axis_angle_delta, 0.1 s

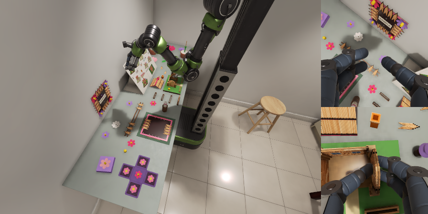R 261 -28 75, 50 -12 -86, 2 -99 15, 0, tips 0 -8 144, 12 9 146, -12 7 146. L 482 399 421, 43 30 -85, 57 -82 0, 20, tips 0 19 145, 12 -18 147, -12 -18 147. Base. Camera 143 1017 935, 13 -60 -79, -96 -27 5

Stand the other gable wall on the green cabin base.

right position: 0.0 0.0 -0.6; thumb: 0.0 2.4 -1.4; index: 0.0 -2.3 -1.3; middle: 0.0 -2.5 -1.5
left position: 0.0 0.0 0.0; gripper: 2.0; thumb: 0.0 0.0 0.0; index: 0.0 0.0 0.0; middle: 0.0 0.0 0.0
